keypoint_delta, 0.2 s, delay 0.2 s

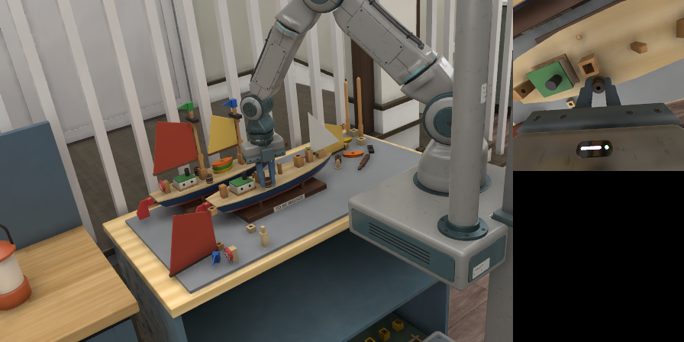R -50 606 1234, 0 100 1, 95 0 31, 20. Base. Camera 703, -6 42 91, 99 13 0

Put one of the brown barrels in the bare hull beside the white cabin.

R500501499485499497514499506
